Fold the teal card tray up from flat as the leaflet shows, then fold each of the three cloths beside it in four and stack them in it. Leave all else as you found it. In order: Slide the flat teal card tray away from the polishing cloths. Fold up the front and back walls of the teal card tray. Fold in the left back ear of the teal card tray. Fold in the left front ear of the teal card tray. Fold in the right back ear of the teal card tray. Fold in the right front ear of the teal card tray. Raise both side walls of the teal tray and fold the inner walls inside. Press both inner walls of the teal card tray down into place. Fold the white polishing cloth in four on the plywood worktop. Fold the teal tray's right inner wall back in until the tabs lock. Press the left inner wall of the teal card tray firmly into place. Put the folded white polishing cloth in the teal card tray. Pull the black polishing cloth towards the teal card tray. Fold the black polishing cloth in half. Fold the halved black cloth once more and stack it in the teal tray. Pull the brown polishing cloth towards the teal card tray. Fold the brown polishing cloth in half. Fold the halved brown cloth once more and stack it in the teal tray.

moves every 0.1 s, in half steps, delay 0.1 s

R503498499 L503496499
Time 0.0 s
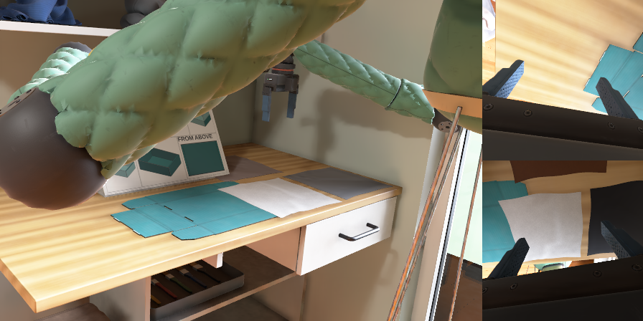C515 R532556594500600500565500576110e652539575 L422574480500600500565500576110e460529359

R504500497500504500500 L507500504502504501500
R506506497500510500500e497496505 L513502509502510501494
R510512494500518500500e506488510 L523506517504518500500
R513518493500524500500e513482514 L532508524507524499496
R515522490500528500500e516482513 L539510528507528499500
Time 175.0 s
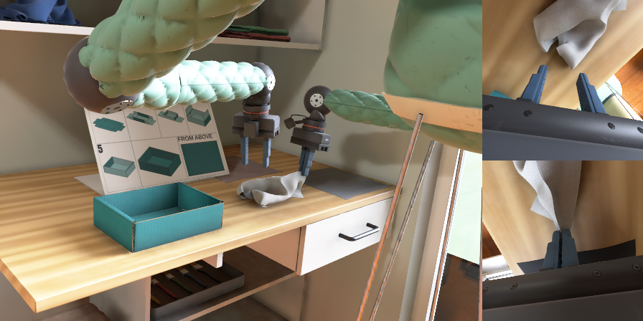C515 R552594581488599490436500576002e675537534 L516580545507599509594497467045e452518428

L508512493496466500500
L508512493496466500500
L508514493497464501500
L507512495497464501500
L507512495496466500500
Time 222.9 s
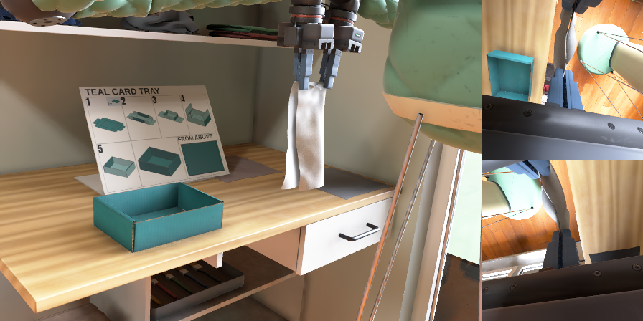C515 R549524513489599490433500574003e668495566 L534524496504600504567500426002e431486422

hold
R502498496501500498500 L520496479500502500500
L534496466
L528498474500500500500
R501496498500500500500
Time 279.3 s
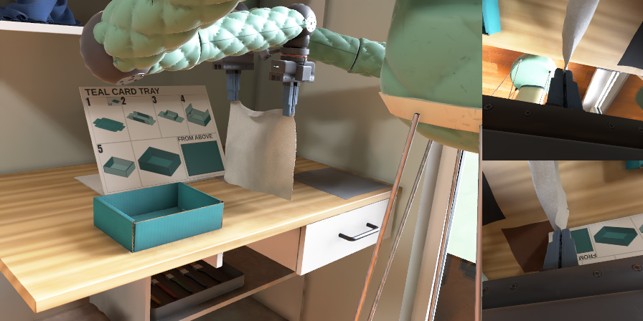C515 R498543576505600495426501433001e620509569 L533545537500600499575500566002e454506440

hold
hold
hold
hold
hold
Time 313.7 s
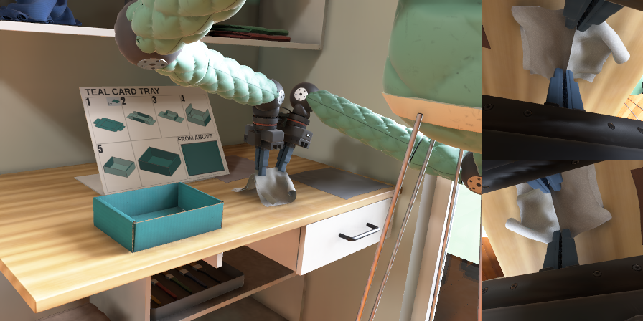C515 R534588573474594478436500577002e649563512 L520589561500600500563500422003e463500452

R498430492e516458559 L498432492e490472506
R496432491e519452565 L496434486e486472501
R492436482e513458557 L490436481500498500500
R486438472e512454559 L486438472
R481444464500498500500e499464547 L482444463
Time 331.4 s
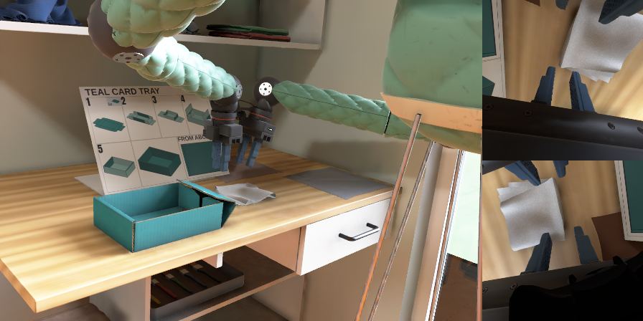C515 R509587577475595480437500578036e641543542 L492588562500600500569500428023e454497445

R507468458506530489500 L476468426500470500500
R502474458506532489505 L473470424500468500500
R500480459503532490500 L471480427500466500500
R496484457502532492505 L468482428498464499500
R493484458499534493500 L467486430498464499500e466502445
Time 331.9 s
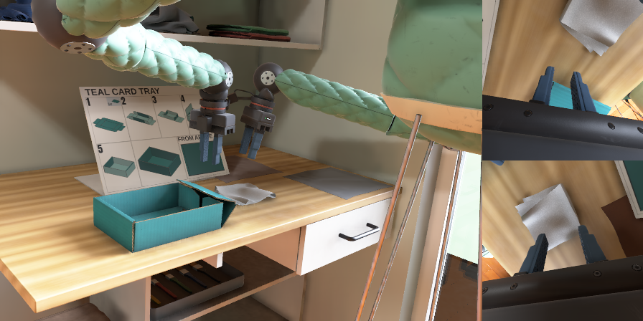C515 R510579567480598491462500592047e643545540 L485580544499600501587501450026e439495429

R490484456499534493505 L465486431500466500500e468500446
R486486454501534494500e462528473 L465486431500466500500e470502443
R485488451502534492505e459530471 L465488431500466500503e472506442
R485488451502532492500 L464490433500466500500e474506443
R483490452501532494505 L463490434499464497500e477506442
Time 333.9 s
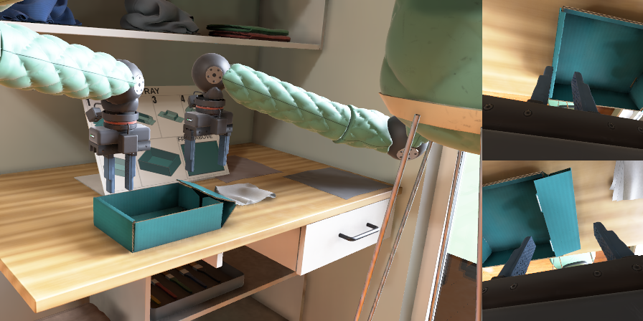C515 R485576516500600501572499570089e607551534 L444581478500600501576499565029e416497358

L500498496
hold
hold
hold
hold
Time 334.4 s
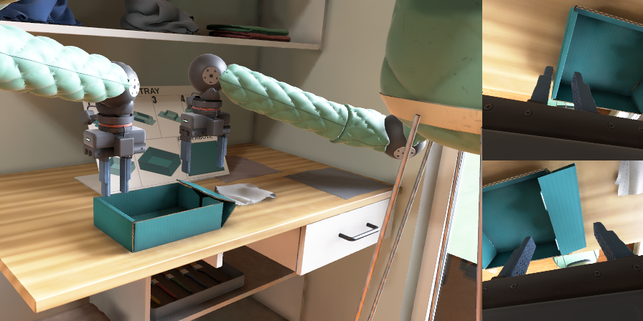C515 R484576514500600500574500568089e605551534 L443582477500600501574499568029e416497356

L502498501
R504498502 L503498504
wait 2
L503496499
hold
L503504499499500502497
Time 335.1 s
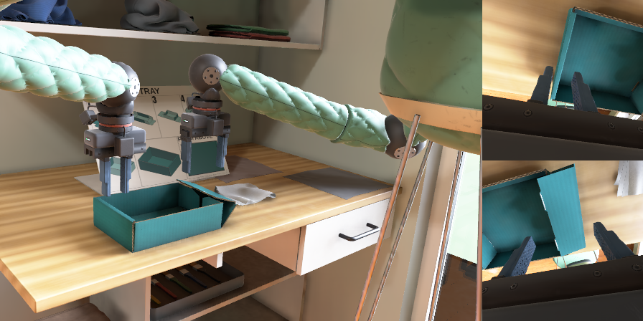C515 R484576515500600500574500568089e606551534 L443582477500600501574499568029e416497357

L502520496497500501497
L502536496
L502546496
L503550499
L503550499
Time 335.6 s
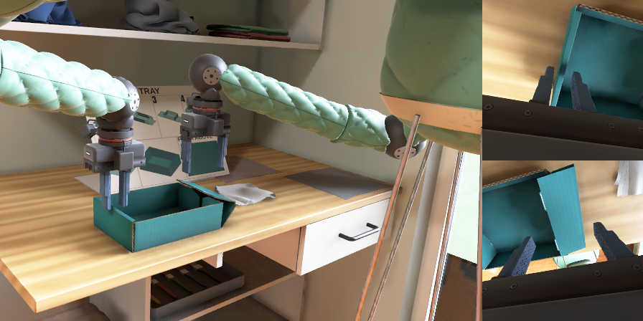C515 R484576515500600500573500568089e606551534 L443590477500600500574500568026e418500358

L503546499
L503536499e508516515
L503522499
L500508500
hold
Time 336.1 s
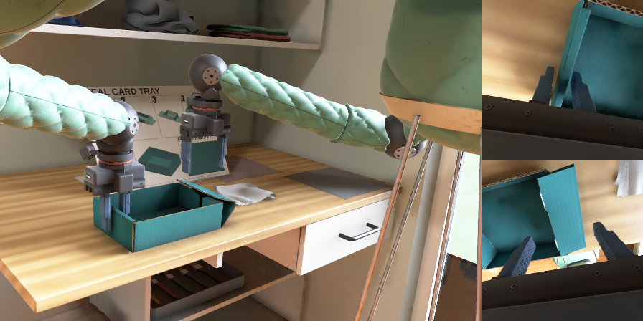C515 R484576515500600500573500568089e606551534 L443601477500600500574500568026e420505359

hold
L503496499500500500473
hold
hold
hold
hold
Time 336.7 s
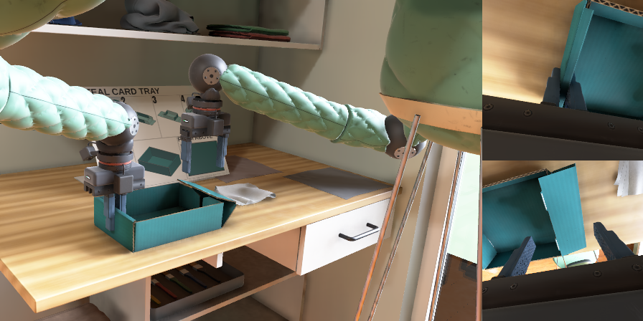C515 R484576515500600500573500568089e606551534 L443600477500600500574500568009e420505359

hold
L503500499
L503502499
L503504499
L503506499
L503508499
L503512499
L503514499
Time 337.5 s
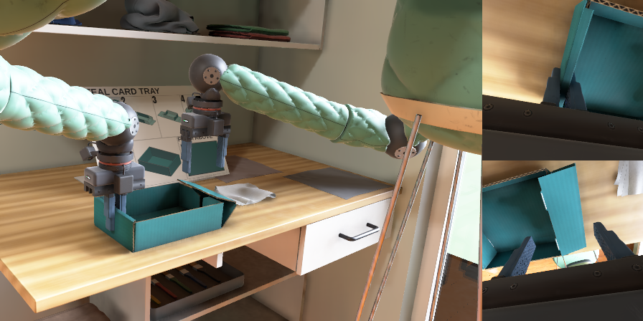C515 R485576515500600500573500568089e606551534 L443601477500600500574500568009e420505359

L503516499
hold
hold
R505498503496500503500 L501514498
R506498506493500508500 L501510498
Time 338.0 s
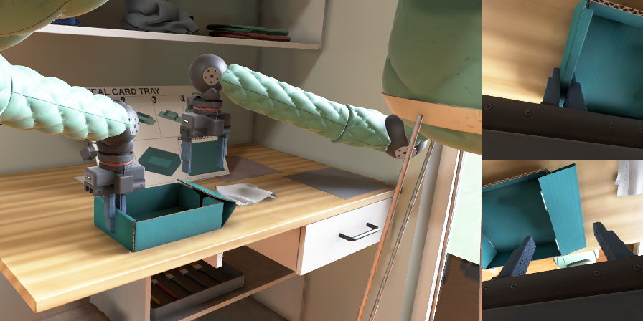C515 R484576515500600500573500568089e606550534 L443601477500600500574500568009e420505359

R510500507492500511500 L503508499
R511502508488500514500 L503504499
R511508508485502515500 L503502499
R510512507484502516500 L503498499
R508514502483500518500
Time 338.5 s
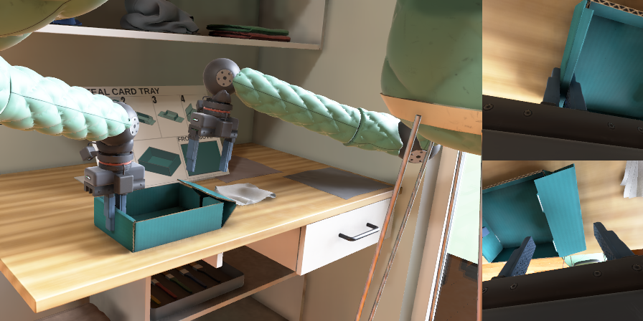C515 R486578517489599489573515566089e614552533 L443601477500600500574500568009e420505359

R506516501485500519500
R504520500486500517500
R501520498487500516500
R499522497485500515500
R500524496488500514497
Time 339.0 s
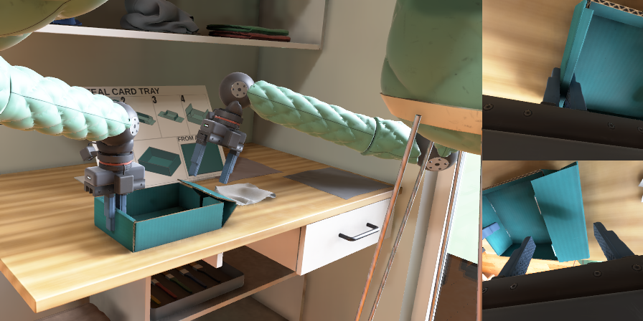C515 R487584517474594476569535563089e625555529 L443601477500600500574500568009e420505359

R499524497491500513500
R497524496493500510492
R494520494493500508500
R491518491493500508491
R488512484493500508500
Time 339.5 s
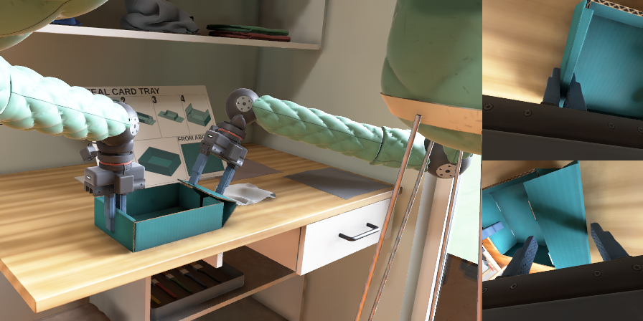C515 R486590516465588469565547560073e630558525 L443601477500600500574500568009e420505359

R483504482495500504484
R483500482
R484500483504500497497
R487502486509500491500
R491504491512500486497
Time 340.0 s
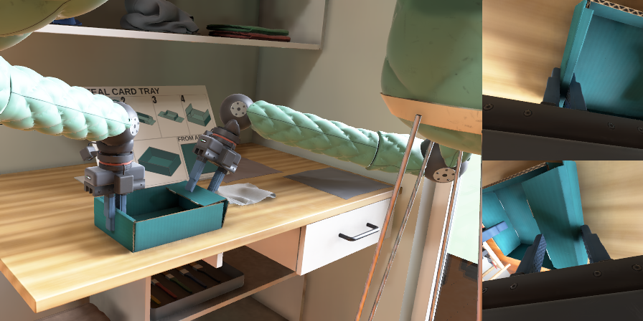C515 R481592512464588468565548559054e627561522 L443601477500600500574500568009e420505359

R498508495513500484500
R501506498512500486500
R503504499510500490500
R503502499507500495500
R503500499504500497500
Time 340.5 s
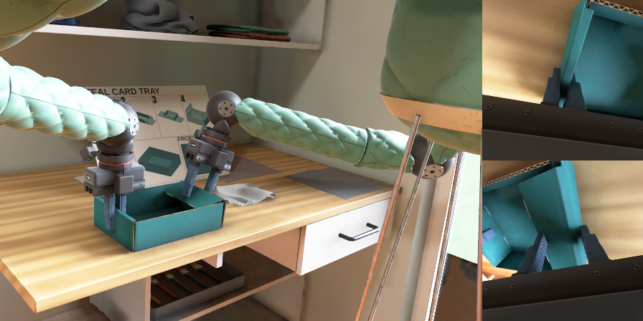C515 R481594511475594477569533564051e620559524 L443601477500600500574500568009e420505359

hold
hold
R503500499501500498497
R503504499505500496500
R502506501507500492495
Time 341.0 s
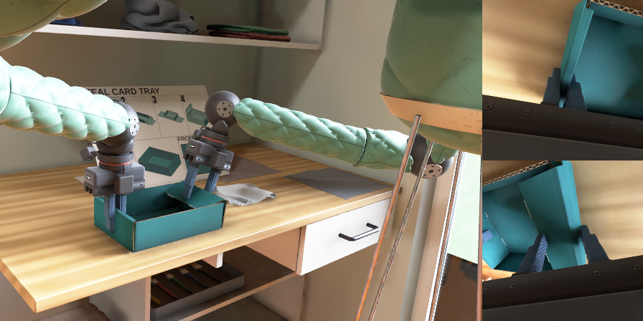C515 R481594512477595479570531564051e619559524 L443601477500600500574500568009e420505359

R502510501509500491500
R503512499510500490490
R506512501511500488490
R505510503510500490490
R507512504510500490483
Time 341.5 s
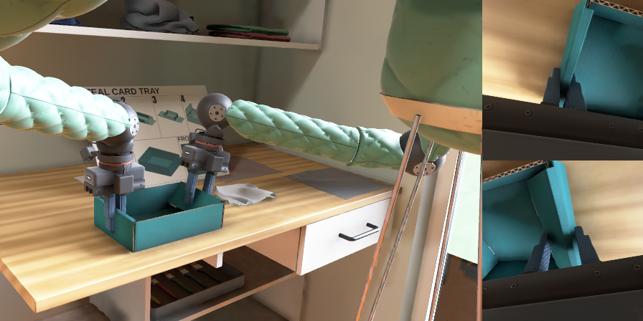C515 R481597512486598487572518566036e615558525 L443601477500600500574500568009e420505359

R507510504511500488500
R505508503511500488490
R505506503510502490490
R504506502509500491500
R504506500506500494500
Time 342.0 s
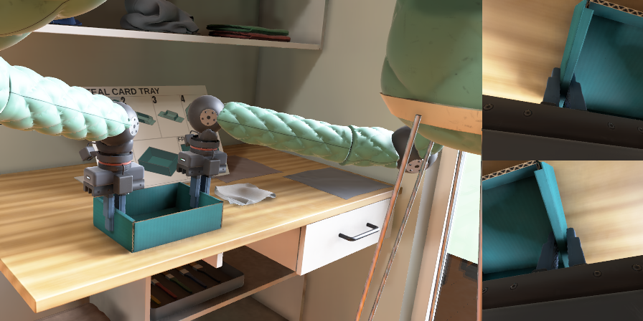C515 R483599513497600497574504567014e610557526 L443601476500600499574501568009e420505359

R504506502505500496500
hold
hold
R506506501500500500490
hold
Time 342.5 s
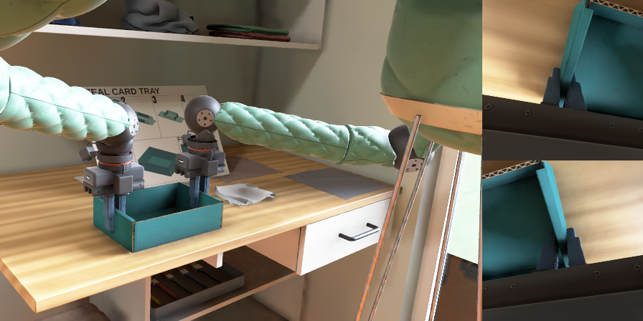C515 R483599513499600500574501568014e608557527 L443601476500600499574501568009e420505359

R505504503
R505504503501500498494
R503504499501500498495
hold
hold
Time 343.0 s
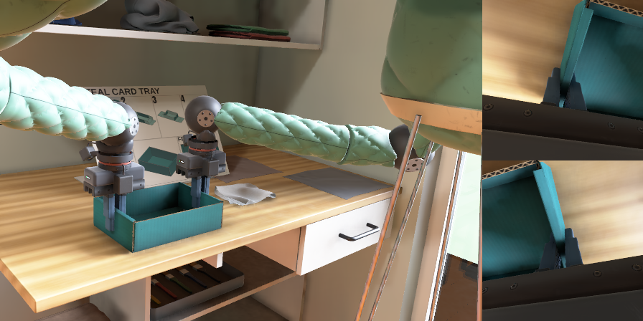C515 R483599514500600501574500568009e608556527 L443601476500600499574501568009e420505359

hold
hold
R503502499499500502508
R503498499
hold
R503498499500500500500
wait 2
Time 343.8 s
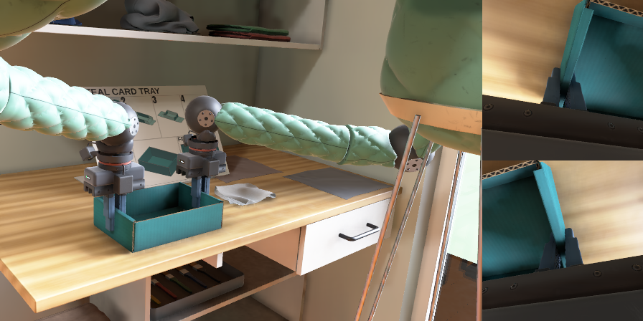C515 R483599514500600500574500568009e609557527 L443601476500600500574500568009e420505359

hold
hold
L502498501500500500515
L502496501
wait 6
L503484499
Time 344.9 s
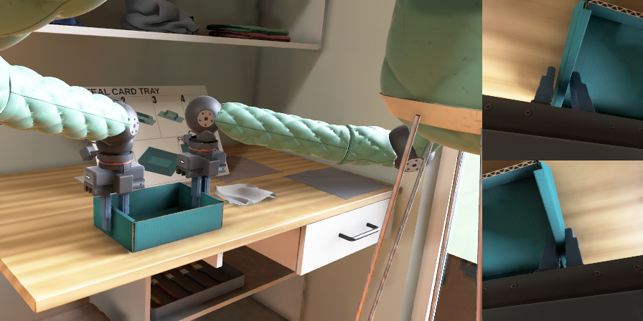C515 R483599514500600500574500568009e609557527 L443600477500600500574500568024e420505359

L503470499
L503452499
L502444501500500500497
L502436508e489474512
L503440515498504499500
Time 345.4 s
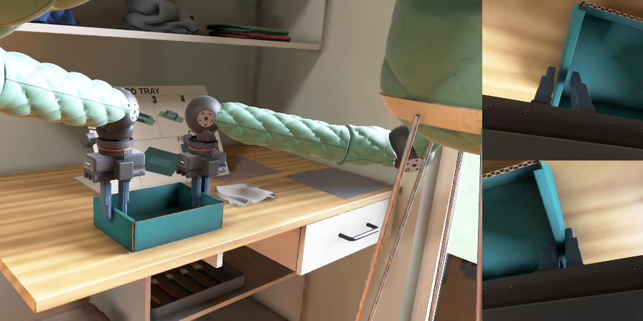C515 R483599514500600500574500568009e609557527 L443592477500600500574500568024e418502358

L503454524497514496500
L503476529496526491496
L501488532495532488500
L500490534495532488500
L501492537495534488500
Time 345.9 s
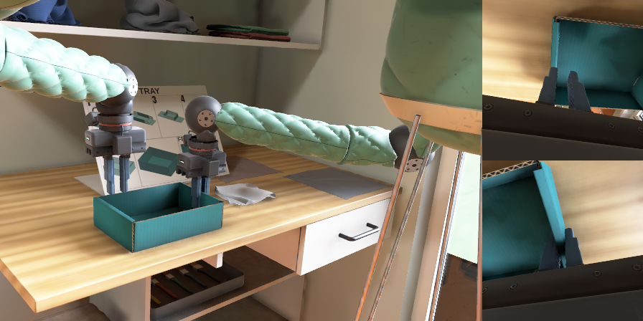C515 R483599514500600500574500568009e609557527 L443583484506600496585497552017e417497366

L499492536497532489495
L499492536497532489500e506494560
L499492536495534488500
L502492538494534490500
L503494536494532490497
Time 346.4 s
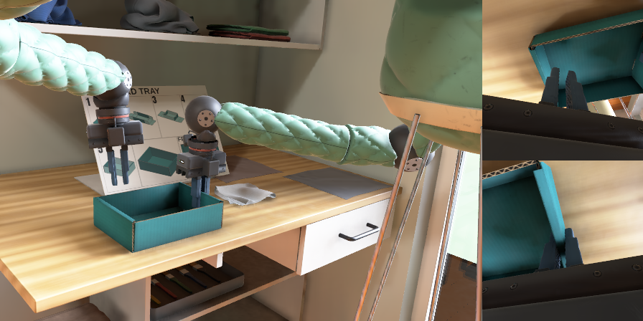C515 R483599514500600500574500568009e609556527 L442581493514598490596489527012e418495377

L506494535497532489500
L508496532497532489500
L514496528495532488500
L518496526495532488500
L522496526498530487500
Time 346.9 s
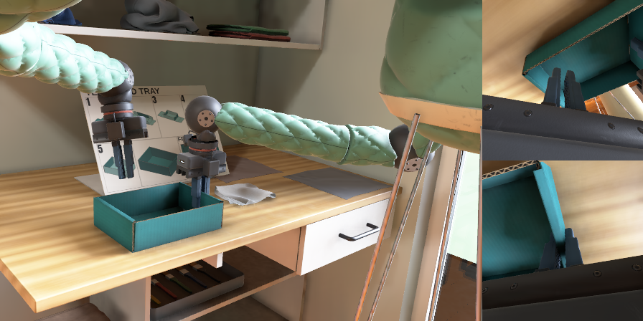C515 R483599514500600500574500568009e609556527 L443581502520596480598480499008e421496390

L525496525500530484503
L530496525499530481503
L531498523499528481503e525510554
L531500526500528479495e527510555
L531498526500528479489
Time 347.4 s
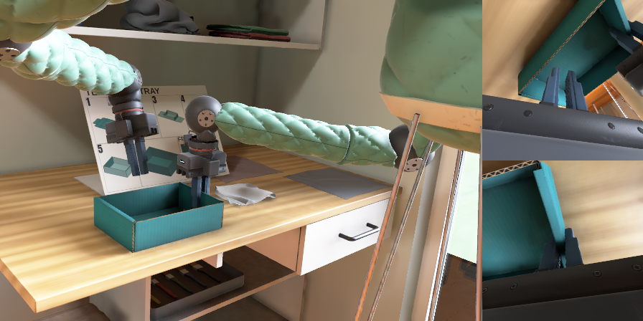C515 R483599514500600500574500568009e609556527 L450581509528592472590465473011e425497402

L533500527500528479500
L535500528502528480500
L535502528502528480500
L537500529500528479500
L537502529499528481500
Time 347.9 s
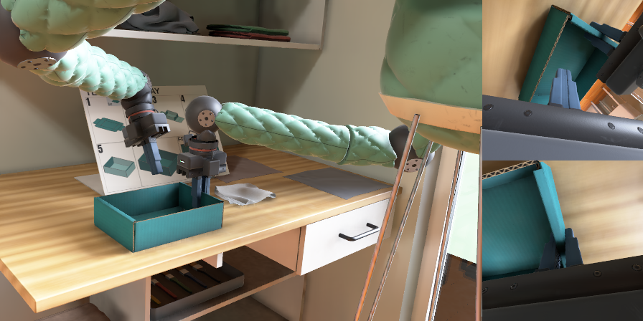C515 R483599514500600500574500568009e609556527 L458581517536586464572449452000e432501414

L536506526500526484500
L539514516501518489500e539512550
L539522508
L530522500
L520516497
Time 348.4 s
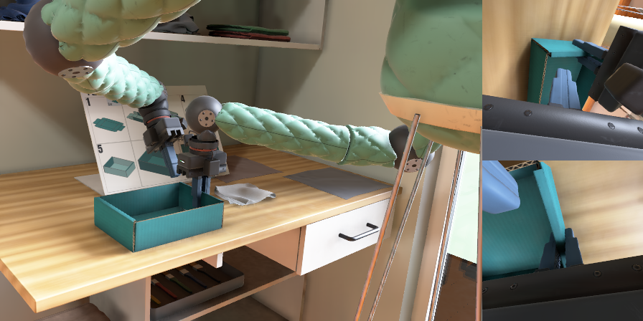C515 R483599514500600500574500568009e609557527 L469585523539581456555441441000e441504425

L511506497
hold
hold
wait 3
L498496495
hold
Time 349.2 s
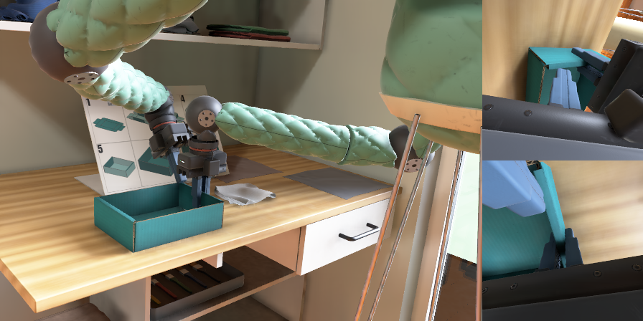C515 R483599514500600500574500568009e609557527 L471587523539581456555441441000e442506425

hold
L502498496
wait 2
L499502497
L499508497
hold
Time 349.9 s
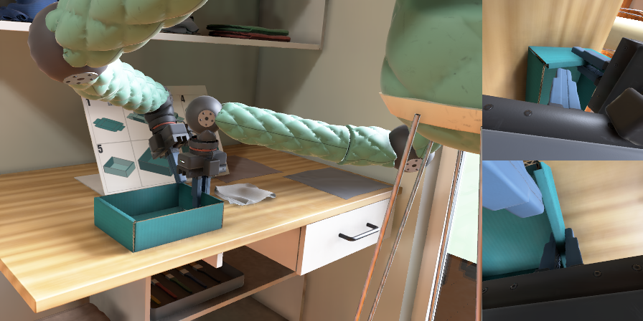C515 R483599514500600500574500568009e609557527 L471588523539581456555441441000e442506425

L502504496
L502502496
hold
hold
L502502496
hold
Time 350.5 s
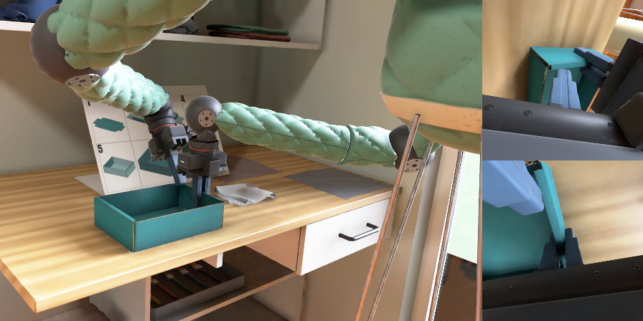C515 R483599514500600500574500568009e609557527 L471589523539581456555441441000e442506425

L501504498
hold
R499498497500500500508 L502504496
hold
hold
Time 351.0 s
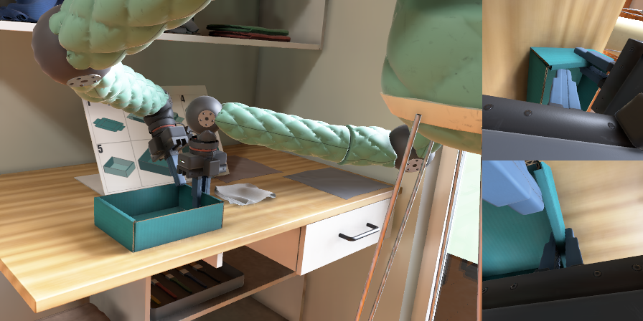C515 R483599514500600500574500568010e609557527 L471589523539581456555441441000e442507425

hold
hold
L502504496500500500500
hold
L502506496
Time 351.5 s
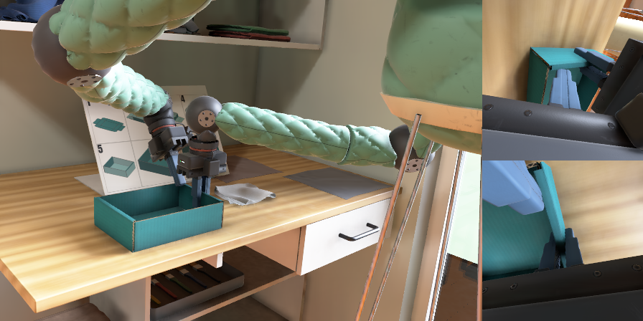C515 R483599514500600500574500568010e609557527 L471589523539581456555441441000e443507426

L502508496
L502510496
hold
L502512496
hold
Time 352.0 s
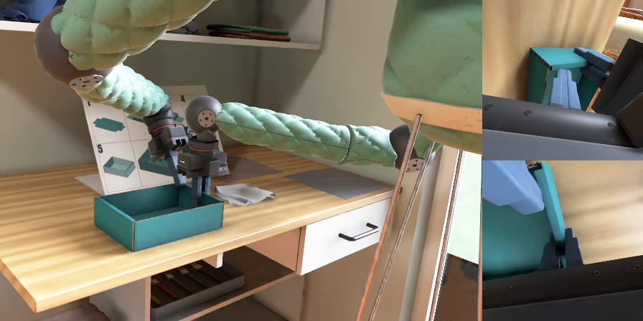C515 R483599514500600500574500568010e609557527 L471589523540580456554440441000e443507426

hold
L502504496
L502496496
L502490496
L502482496
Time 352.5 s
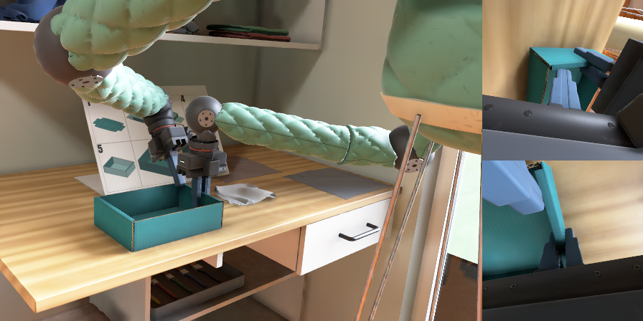C515 R483599514500600500574500567010e609557527 L471589523540580456555441441000e443507425

R502496496500500500500
L502490496
hold
hold
R499498497500500500514
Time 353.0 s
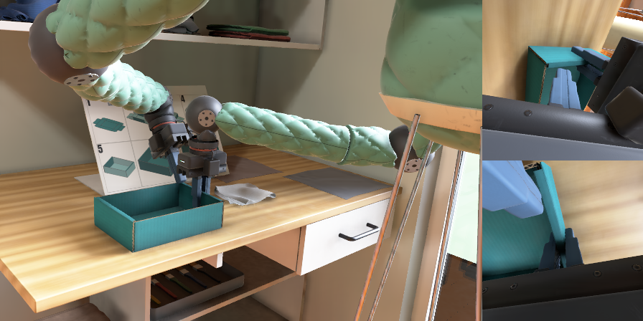C515 R483599514500600500574500567010e609557527 L471587523539581456555441441000e442506425

hold
hold
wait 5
R499498497
hold
hold
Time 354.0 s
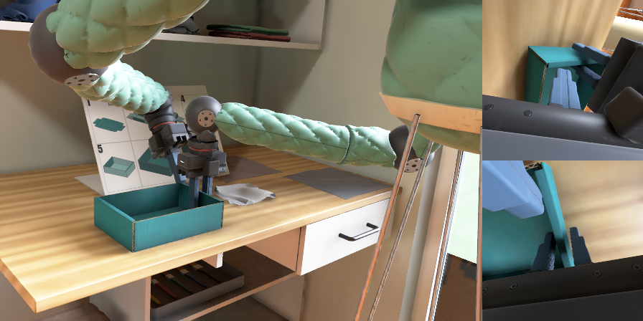C515 R483599514500600500574500567024e609557527 L471588523539581456555441441000e442506425

hold
R500484496500500500503 L498496499
R500470496 L496494503
R499456497 L492492507
R499448497 L491490509
R497444494 L486490504
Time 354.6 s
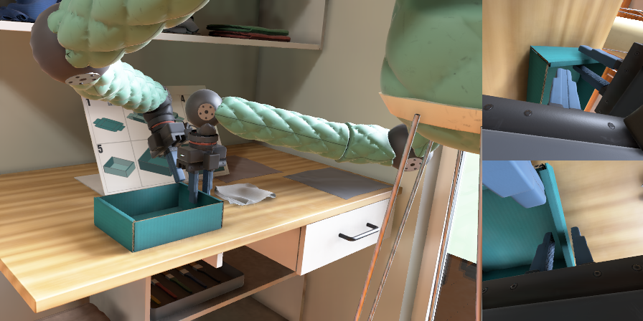C515 R483594514500600500574500567027e608556528 L470587524539581456555441441000e442506426

R491448488e470488509 L481490497e507490517
R478462477 L472494485
R467476469 L468494476
R460488460 L464498465
R460492460 L464496462
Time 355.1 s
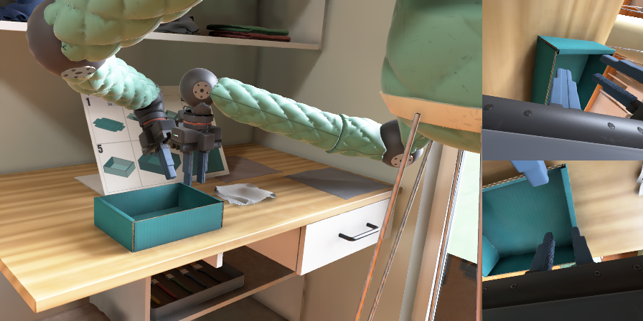C515 R479584510500600500574501568027e601554528 L464586522539581456555441441000e440504424

R461494458 L464498462
R462496461 L467496464
R462498461 L467496464e488496484
R460496460 L464496465e488494484
R460496460 L463496464e490496485
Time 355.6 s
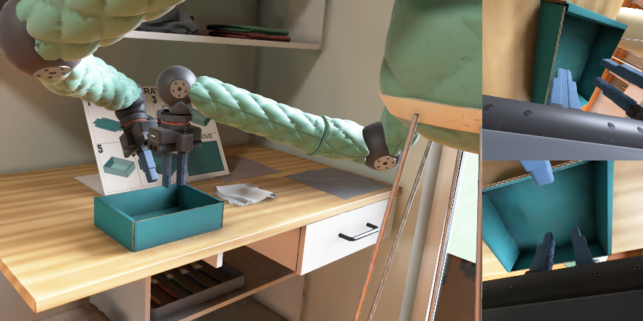C515 R468583500500600500574500567027e589556522 L455586513539581456555441441000e434503416

R462496461 L464498465e492498485
R462498461 L464498465e493498483
R462498461 L464496465e494500485
R462496461 L464496465e493496483
R461498463 L467496464
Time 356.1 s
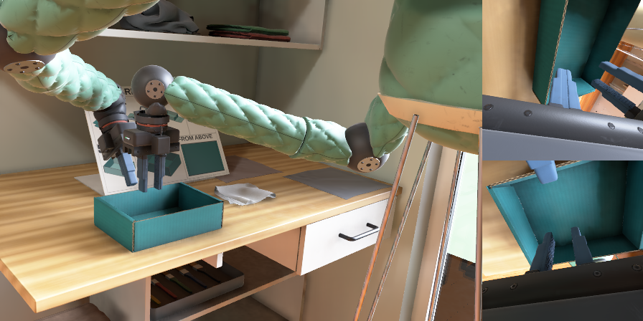C515 R457583490500600500574500567027e578556516 L444586504539581456555441441000e429501407

R461498463 L466496466
R463500464 L468496467
R464506465 L468498467
R468514467 L474498468
R480530478e473496483 L487500473
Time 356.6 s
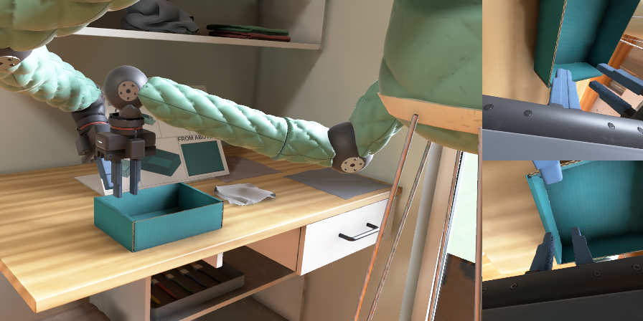C515 R446584480500600500574500568027e567555509 L435586495540581456555441441000e425500399

R491542488e486498488 L500502479
R497550496e494502490 L509504484
R501548498 L511502488
R504540500 L512502491
R504526500 L508500493
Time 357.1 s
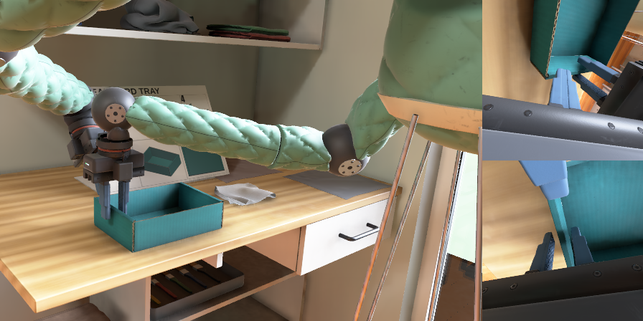C515 R443595477500600500574500567027e565556505 L434587490539581456555441441000e424500394

R502512501
hold
hold
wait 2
L504498500
R504496502 L506498501
